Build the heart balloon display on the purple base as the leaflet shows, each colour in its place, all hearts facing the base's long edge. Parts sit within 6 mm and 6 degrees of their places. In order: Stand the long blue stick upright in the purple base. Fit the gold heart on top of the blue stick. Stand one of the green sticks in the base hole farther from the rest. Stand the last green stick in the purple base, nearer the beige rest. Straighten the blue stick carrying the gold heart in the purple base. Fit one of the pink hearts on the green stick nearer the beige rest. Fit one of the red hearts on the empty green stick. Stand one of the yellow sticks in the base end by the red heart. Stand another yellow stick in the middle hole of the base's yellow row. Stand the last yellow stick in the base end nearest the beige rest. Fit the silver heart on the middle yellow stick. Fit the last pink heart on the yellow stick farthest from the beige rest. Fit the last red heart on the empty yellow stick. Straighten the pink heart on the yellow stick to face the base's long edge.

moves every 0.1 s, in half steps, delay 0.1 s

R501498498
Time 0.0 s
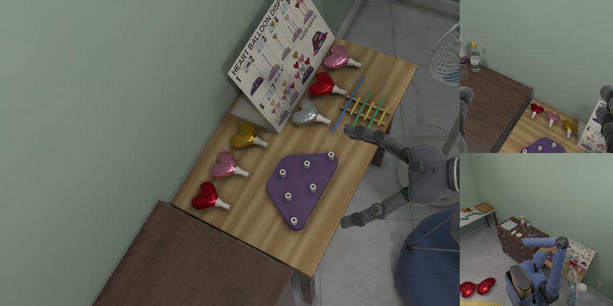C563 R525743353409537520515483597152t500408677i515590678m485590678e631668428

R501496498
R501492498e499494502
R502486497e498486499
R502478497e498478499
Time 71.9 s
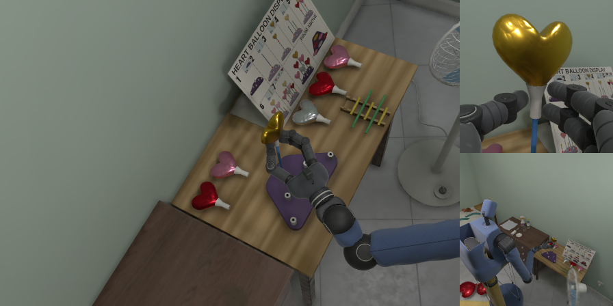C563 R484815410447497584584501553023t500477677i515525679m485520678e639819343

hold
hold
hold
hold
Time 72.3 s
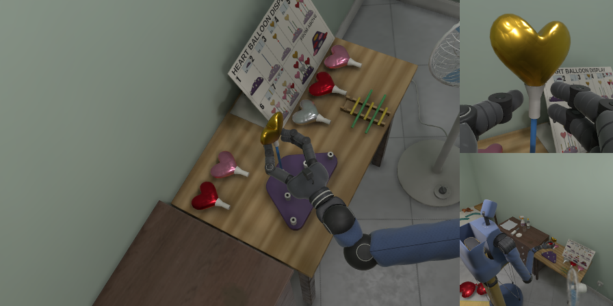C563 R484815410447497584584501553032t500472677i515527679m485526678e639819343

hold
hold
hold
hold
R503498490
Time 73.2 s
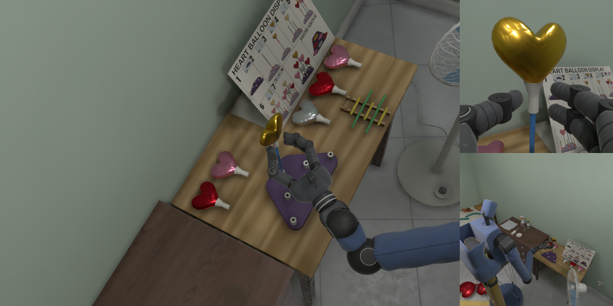C563 R487815406446497584584501554032t500472677i515527679m485526678e641819342

R522498462
R513498473
hold
hold
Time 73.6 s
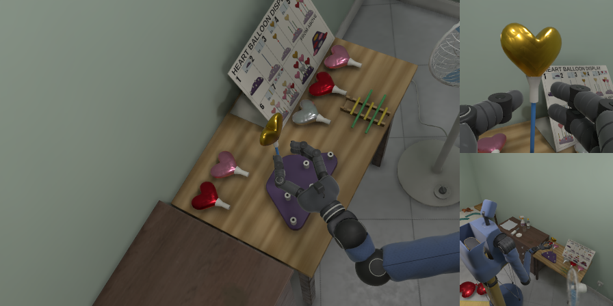C563 R490815401446497584584501554032t500472677i515527679m485526678e644820339

hold
R515498490503492488500t500505499i500494499m500496500
R531498486502486476500t500506499m500495500e564480554
R552498498503482467500i500494499e589468578
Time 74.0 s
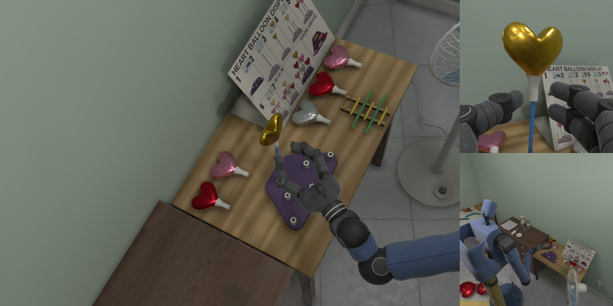C563 R493815400443500582582494557026t500475676i515523678m485524678e650819343

R566498518503480467500t500504500i500495500m500495500e604454591
R576500533504480465500t500504500i500496500m500495500e618440604
R580500538504480465500t500501500i500500501m500499500e619426609
R580504538503480467500t500503499i500498499m500498499e620424591
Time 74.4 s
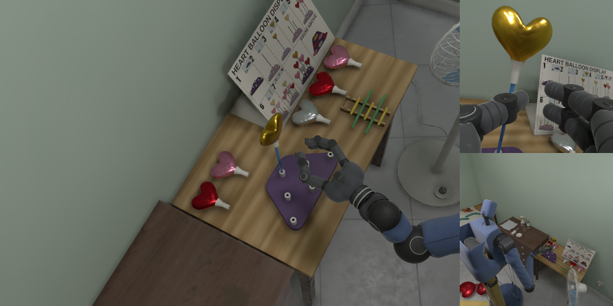C563 R507816405434514573569473567017t500480676i515519678m485519678e672808361

R581504536503480467500t500502500i500498500m500498500e625432552
R582506534503478467500i500498499e626440523
R583508532503478467500t500502500i500498500m500498500e625438513
R585510533505478468500t500500501i500499500m500499500e618432511
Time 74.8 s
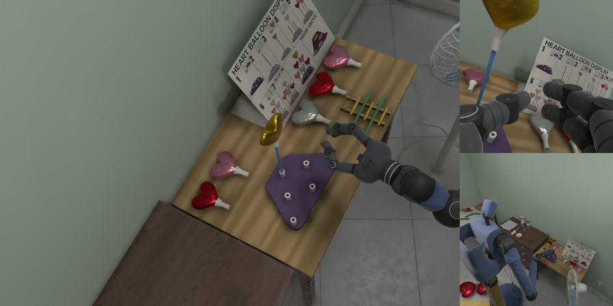C563 R524818413428529564550457575013t500482676i515517678m485517678e697797366

R585512536505476468500t500501500i500499500m500499500e608430510
R584514535505476468500t500499500i500500501m500500501e599432509
R584516535505476468500e585436508
R584516535505476468500m500501500e575424526
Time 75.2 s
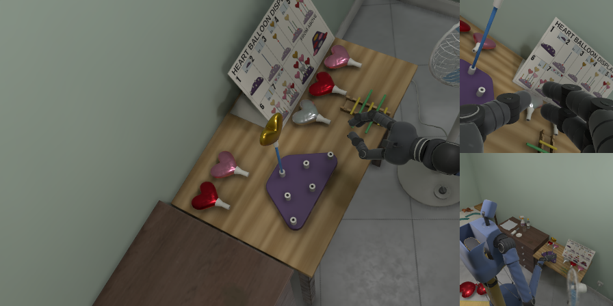C563 R541821421427543553526445579013t500482676i515517678m485517678e718785365

R584518535503476467500e568396563
R579518535505476468500e554372594
R572522535505476468500e537368603
R561526534505478468500e517380598
